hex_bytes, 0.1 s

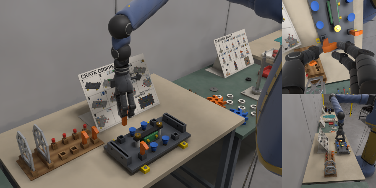R -65 705 1072, 2 100 -4, 43 -4 -90, 26, tips 0 -25 177, 15 29 178, -15 18 176. Base. Camera 919, 1 50 86, 100 -1 0

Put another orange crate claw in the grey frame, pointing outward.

95F86680C800800800EE0800800800800800800800800800800800800
